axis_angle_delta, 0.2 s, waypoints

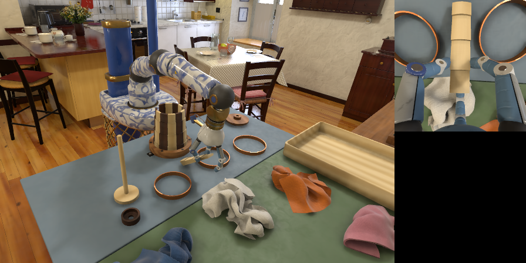R 641 -87 85, -20 -1 -98, 42 90 -10, 54, tips 0 -24 146, 20 13 145, -50 29 147. Base. Camera 1162 -596 598, -65 58 -49, 65 76 4

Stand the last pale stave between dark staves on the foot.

position: -1.5 -0.1 1.4; rotation: -0.12 0.99 0.00 4.5; gripper: 4.0; thumb: 0.0 0.5 -0.2; index: -0.4 -0.6 -0.2; middle: 0.0 0.0 0.0
base: 0.0 0.0 0.0
